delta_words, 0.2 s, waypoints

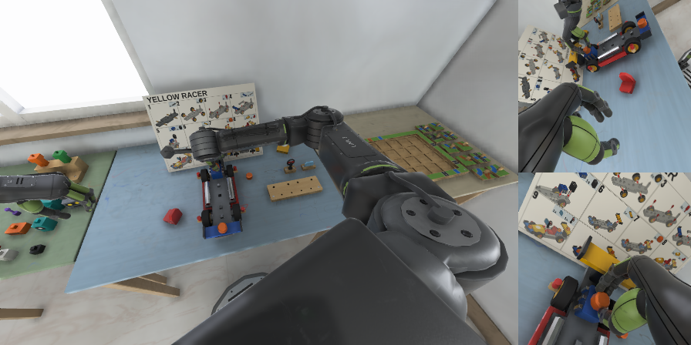R -161 481 414, -1 100 1, -16 -1 99, 18, tips 7 32 122, 24 63 124, 8 66 125, -10 41 57, -21 41 52. L -467 410 201, -1 100 0, -84 -1 -55, 33, tips 16 -23 124, 24 -70 126, 6 -71 125, -10 -41 66, -21 -39 59. Base. Camera 588, 0 78 62, 100 0 0

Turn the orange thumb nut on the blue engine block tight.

R right 1 down 2 tipnear 1 cw 14 close 17t516531486i497488495m497481491r500500500l500501499 L right 0 close 1t500500500l501500499 B500500500
